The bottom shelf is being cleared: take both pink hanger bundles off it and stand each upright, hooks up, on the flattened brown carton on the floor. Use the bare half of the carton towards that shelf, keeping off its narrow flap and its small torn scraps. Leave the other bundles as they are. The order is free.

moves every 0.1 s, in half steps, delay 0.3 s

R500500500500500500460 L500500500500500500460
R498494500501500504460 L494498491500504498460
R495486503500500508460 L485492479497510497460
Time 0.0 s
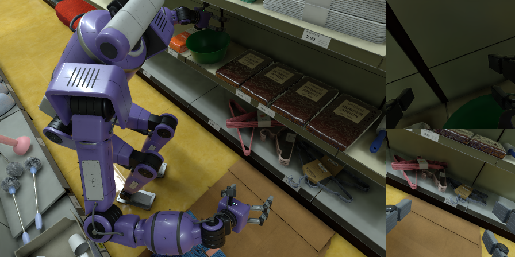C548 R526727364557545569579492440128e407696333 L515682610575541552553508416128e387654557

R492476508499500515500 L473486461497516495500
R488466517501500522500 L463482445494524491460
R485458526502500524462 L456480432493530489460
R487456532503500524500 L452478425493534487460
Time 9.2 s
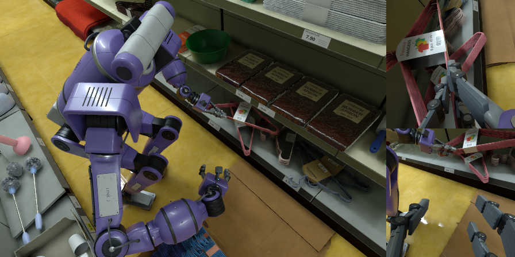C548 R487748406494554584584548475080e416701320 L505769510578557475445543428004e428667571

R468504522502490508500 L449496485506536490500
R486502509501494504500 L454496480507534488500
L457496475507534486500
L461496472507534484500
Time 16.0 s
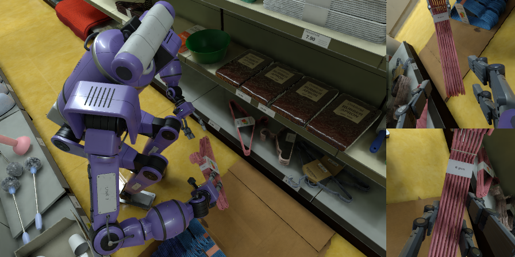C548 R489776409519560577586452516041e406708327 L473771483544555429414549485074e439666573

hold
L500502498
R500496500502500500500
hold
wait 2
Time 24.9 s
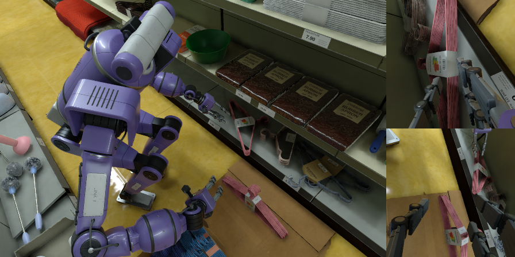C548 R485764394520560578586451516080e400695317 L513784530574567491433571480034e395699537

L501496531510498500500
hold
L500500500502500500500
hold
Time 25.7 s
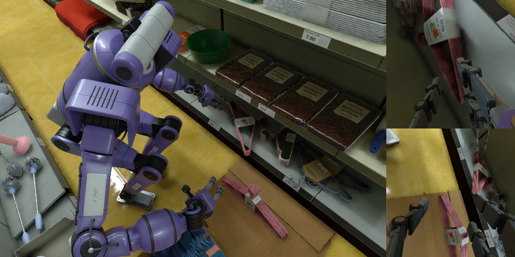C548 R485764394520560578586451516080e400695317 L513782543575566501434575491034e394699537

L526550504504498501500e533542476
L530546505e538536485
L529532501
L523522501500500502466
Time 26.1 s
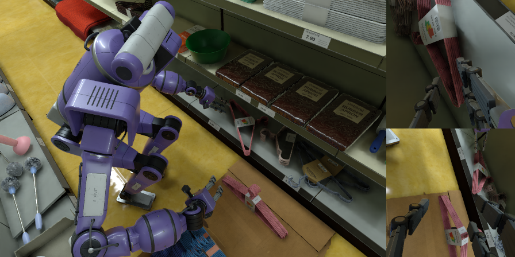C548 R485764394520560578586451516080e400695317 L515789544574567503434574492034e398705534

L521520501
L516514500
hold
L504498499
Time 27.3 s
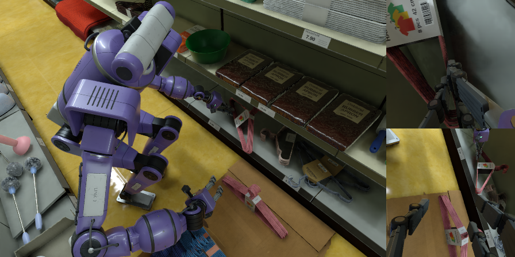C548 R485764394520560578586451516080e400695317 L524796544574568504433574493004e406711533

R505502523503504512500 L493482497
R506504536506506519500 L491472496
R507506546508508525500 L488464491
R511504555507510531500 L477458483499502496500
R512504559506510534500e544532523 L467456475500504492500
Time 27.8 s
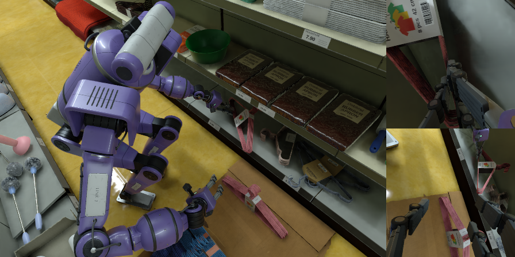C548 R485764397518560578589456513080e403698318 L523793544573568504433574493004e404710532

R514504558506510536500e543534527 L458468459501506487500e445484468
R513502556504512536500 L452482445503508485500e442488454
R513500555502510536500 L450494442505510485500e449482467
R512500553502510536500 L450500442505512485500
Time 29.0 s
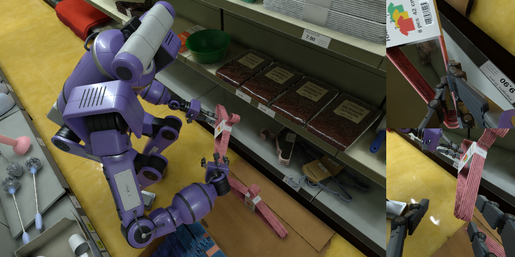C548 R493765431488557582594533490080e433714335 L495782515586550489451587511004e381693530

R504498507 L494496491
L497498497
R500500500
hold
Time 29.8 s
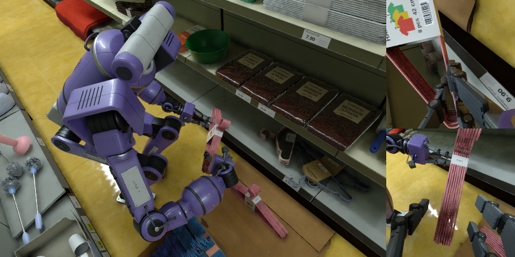C548 R495764436482556581587547487080e439715338 L490781509587546483455588514004e381690534

R494524534500500502500
R490534547
R489534550500498500460
R490528543500500500460
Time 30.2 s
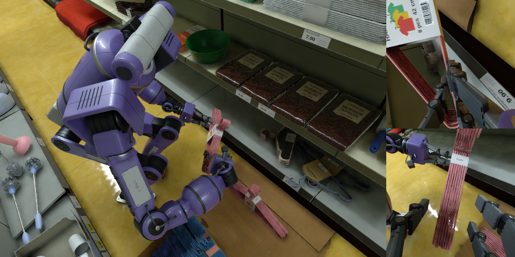C548 R494767440482556581587547487080e439716341 L490781509587546483455589513004e381690535

R493522532500500500460
R493516524
R497510515498500499460
R499504506498500499463
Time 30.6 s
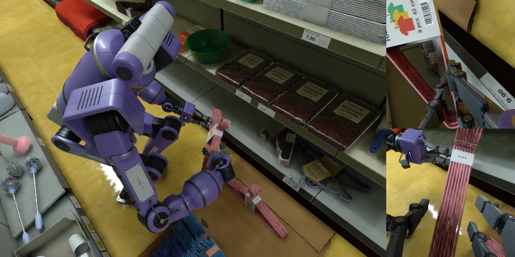C548 R492774450481556581587548488078e440720348 L490781509587546483455589513004e381690535

R500500502500500500500
hold
hold
hold
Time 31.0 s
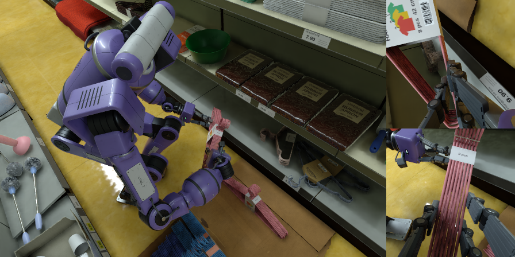C548 R492775452481556580587547487041e440721349 L490781510587546483455589513004e381690535

hold
L502500500500500500528
hold
hold
hold
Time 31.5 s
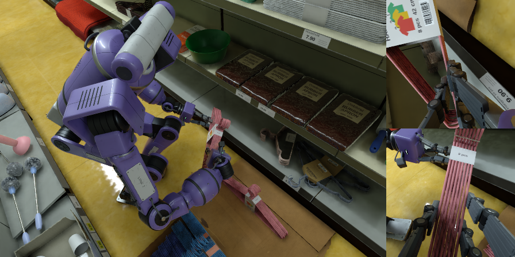C548 R492775452482557580587547487041e440721349 L490781510587547483455588513004e381690535

hold
hold
hold
hold
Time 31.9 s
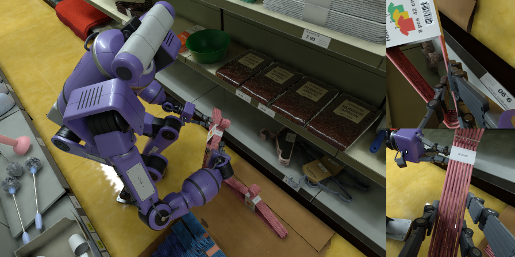C548 R492775452481557580587548487041e441721349 L490781509587546482455588513028e382690535

R500498498501500498500 L490496502501500498500
R501498494503500495500 L479490507501500496500
R499496488502498491500 L462480513499498494540
R500494482501496485500 L445468519494496493500
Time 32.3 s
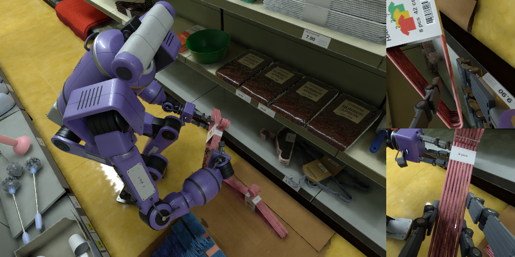C548 R492775452481557580587547487041e441721349 L490781510587546483456589513034e381689535

R500492475499492480500 L444464515488496501500
R499488467500490471500 L464462504480498511500
R497488462501490467500 L478462495475502518500
R497488460501488467500 L481466488474504520500
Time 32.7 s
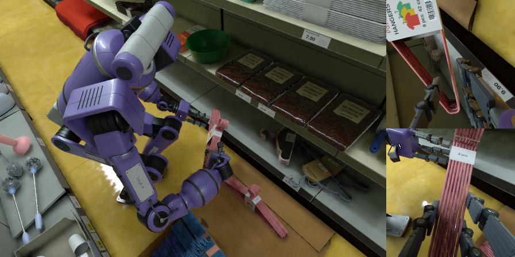C548 R492774449484559579591539489041e439719346 L480775513589543483458590510037e377680538

R499488461501488467500 L482474484472504519500
R497488462501490467500 L483482481472506519500
R497490462500490465500 L483488479472510519500
R497490460498488466500 L488494476472512519500
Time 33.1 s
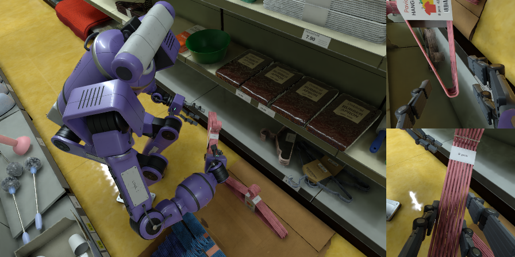C548 R492772440492563577599516497041e433716337 L475768511582551474446584494074e380667550

R497490460499488467500 L490498476472512519500
R495490462501490467500 L492500473473514517500
R495492462500490465500 L493502471473518517500
R497492460498490466500 L498500472475520518500
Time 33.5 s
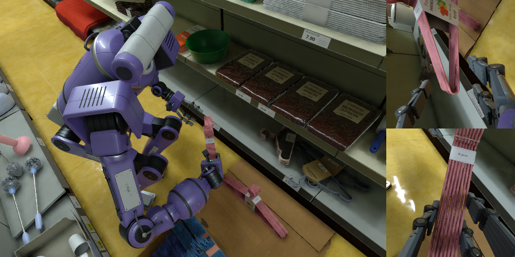C548 R491770431502565576599489506041e426711330 L472766506572555457434573481074e397659564

R497492462499490469500 L498500474477520516500
R496492466500490473500 L498498476478520513500
R498494474501492477500 L500498482484516512500
R497498480501496485500 L501498487490512509500
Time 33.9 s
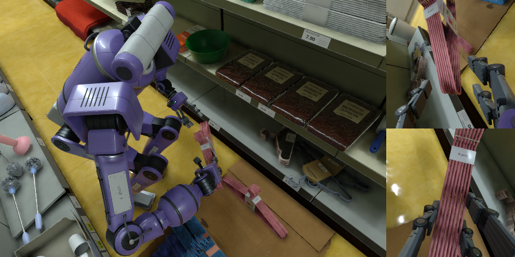C548 R490768423513565575592465514041e419705323 L470765500558553438423559477074e421657573

R497498488500498492500 L500498492495508503500
L501500498499504502500
R500498500504500499500
hold
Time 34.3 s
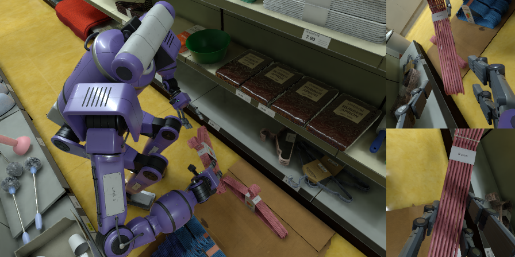C548 R489767417519563575585451519041e415702320 L470765497547549427416551480074e434657575

hold
hold
hold
R500498502
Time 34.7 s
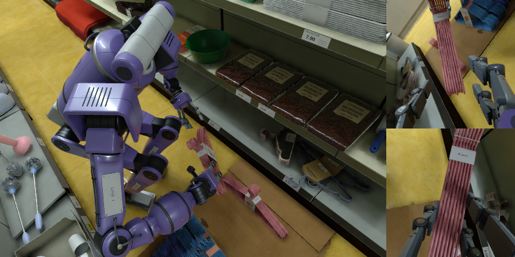C548 R489767417520562576585450519041e415702320 L470765497546549426416550480074e435657575

hold
R500498502
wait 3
L506504488
L511510477498502500500
L519516467499502502500
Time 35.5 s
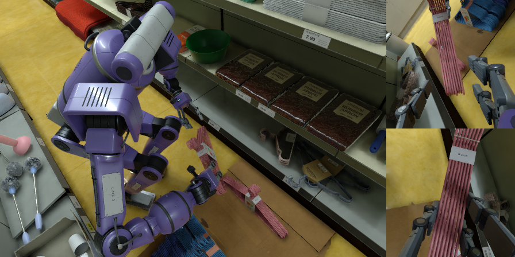C548 R489767417520562576585450519041e415702321 L470765497546549426416550480074e435657575

L522520462500502502460
L520520464500502502460
L516518472500500502460
L513514478
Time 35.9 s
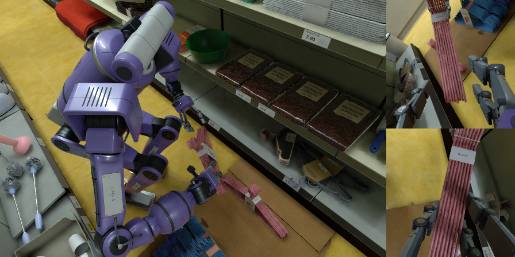C548 R489767417520562576585450519041e415702321 L474769489545549425415549481074e436663573

L509510484500500500460
L506506492500500500469
hold
hold
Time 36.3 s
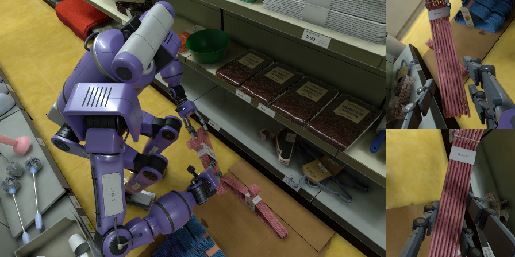C548 R490767417520563576585450519041e415702321 L477772485545549425415549481041e436669572

R499498502500498500539
hold
hold
hold
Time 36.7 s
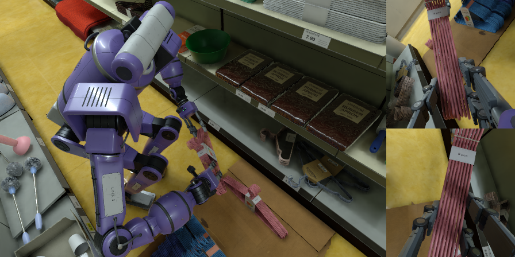C548 R490767417520563575585450519041e415702321 L477772485545549425415549481041e436669572

hold
hold
hold
hold
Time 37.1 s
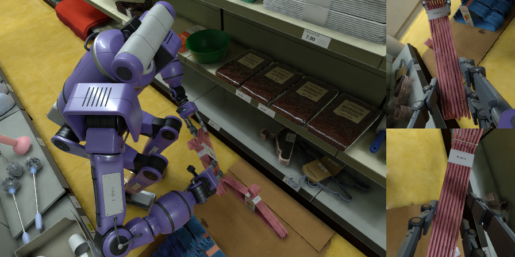C548 R489767418519563576585450519067e415702321 L477772485544551426414549482041e435669572

R499496494
R496488484
R492478473 L499506496496500501500
R489468461 L501522487497498507500
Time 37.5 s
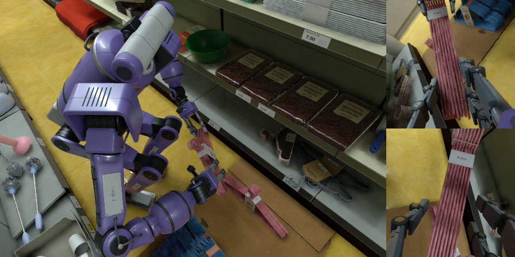C548 R489767417519563576585450520080e415702320 L477772485545551426415549482041e435669572

R487462454 L505544476497496513500
R489460453 L508564465494494520500
R491468461502500501540 L510578453494492526500
R493478471502500501540 L511584442495490530500
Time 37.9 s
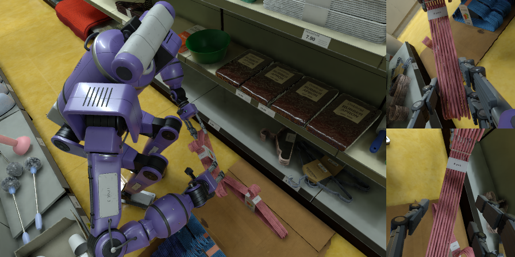C548 R487759408519563575585450520080e412694314 L478779481543553427412542479041e436674570

R496486482500500500540 L515580433492488528500
R499494494500500500540 L520574426492486527500
R500500500500500500532 L524560416493486524500
L528542407492484518500
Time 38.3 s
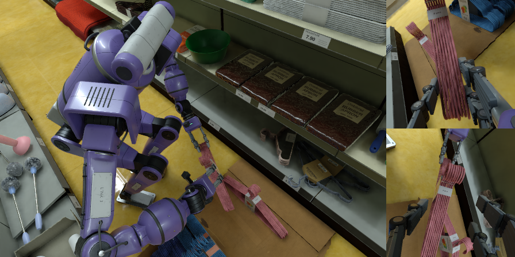C548 R486755402519563576585451519105e410686310 L481798467537559428407522470041e440691561

L535524402491482512500
L536510397490480509500
L538506397491478506500
L537514401493478504500e445562388
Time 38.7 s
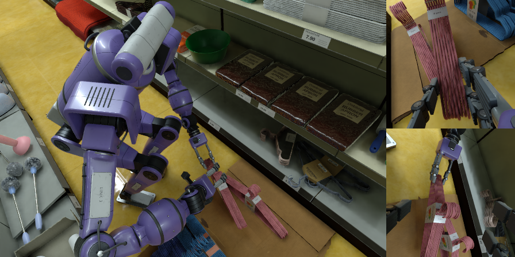C548 R486755402519563576585451519128e410686310 L487807450536562431409508459041e436709546

L532530417492482502500e490550404
L523550439492488500500
L511556467
L504546489498500500500
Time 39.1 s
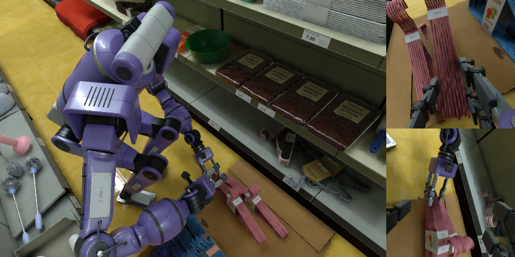C548 R486755402519563576585451519128e410686310 L495811429544561434416501446041e424723521

L502534500
L500526502
L500516500500500498500
hold
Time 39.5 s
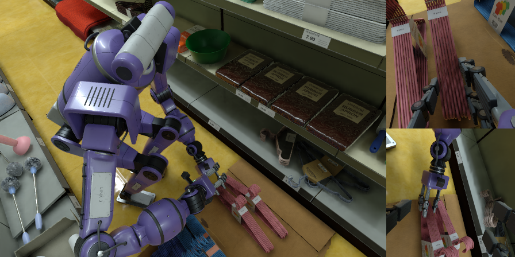C548 R486755402519562576585451519128e410686310 L496822424545561434418500443041e433727515

hold
L499502502
hold
hold
hold
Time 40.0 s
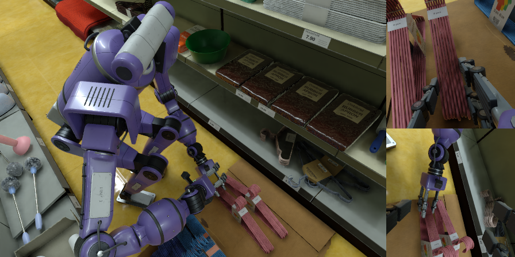C548 R486755402519562576585451519128e410686310 L496823424545560434418500443041e436727515

R500500498
hold
hold
hold
L500502500500500500523
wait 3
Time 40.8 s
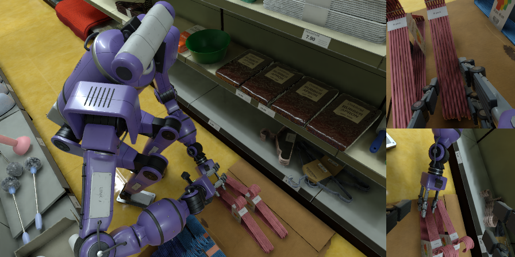C548 R485755402519562576585451519128e410686310 L496823424545560434418500443041e436727516

hold
hold
L499494502
L494482510
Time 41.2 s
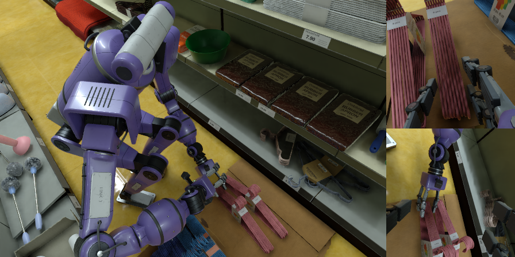C548 R485755402519562576585451519128e409686310 L496824424545560434417500443065e436727515

L489466515
L485450522
L480438527
L477428532
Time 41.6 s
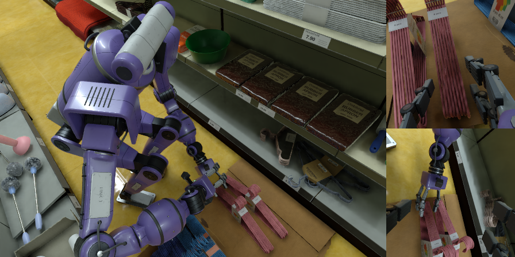C548 R485755402519562576585451519128e409686310 L495821426545560434417500444064e431726518

L479426532500500498540
L482434527
L485448522
L489464515
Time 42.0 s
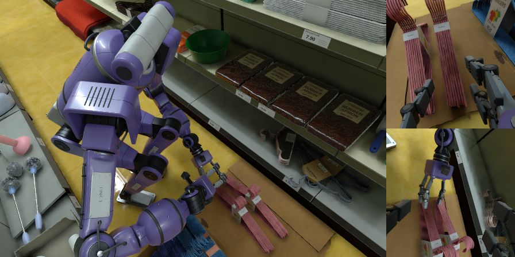C548 R486755402519562576585451519128e409686310 L491807432545561434417500444064e415719524

L494478508
hold
hold
hold
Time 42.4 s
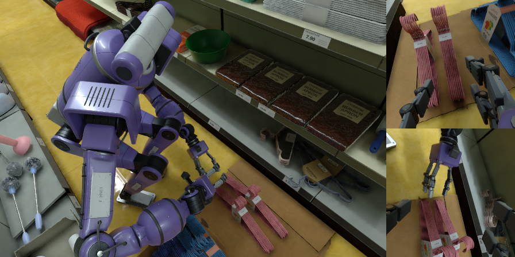C548 R485755402519562576585451519128e409686310 L488797436545560434417501444078e408715527

hold
L500500500
hold
hold
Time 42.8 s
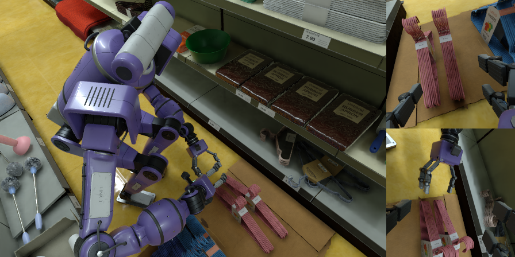C548 R485755402519562576585451519128e409686310 L488796437545560434417501444104e408715527

hold
hold
hold
hold
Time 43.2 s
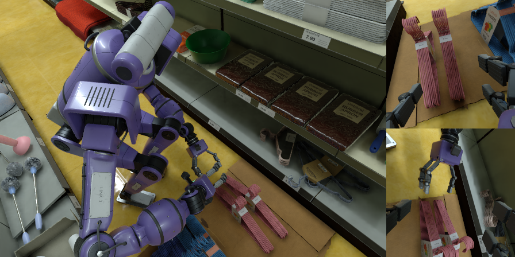C548 R485755402519562576585451519128e409686310 L488796437545560434417501444104e408715527

hold
hold
hold
hold
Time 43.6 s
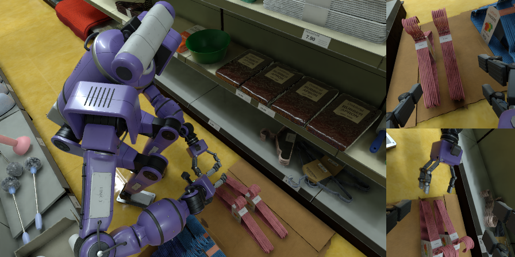C548 R485755402519562576585451519128e409686310 L488796437545560434417501444104e408715527

done
